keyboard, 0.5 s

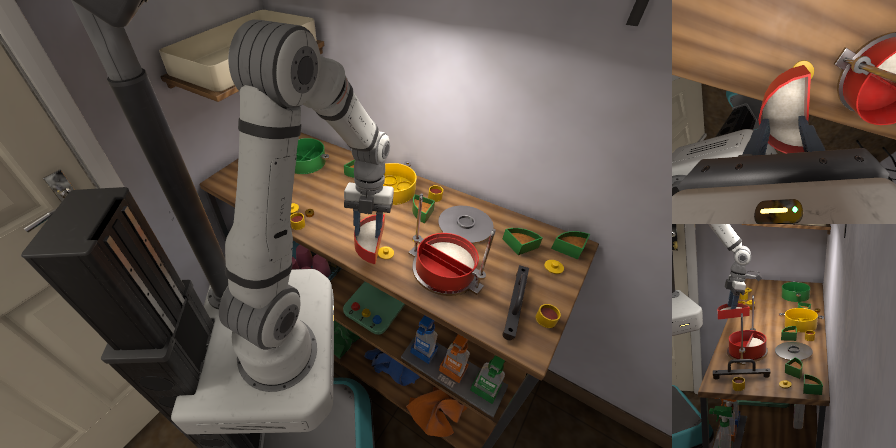R 30 687 674, -6 98 -20, 97 1 -24, 41. Base. Camera 810, -5 70 72, 100 7 0

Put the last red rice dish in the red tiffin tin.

> d93 r4 s53 q33 z3
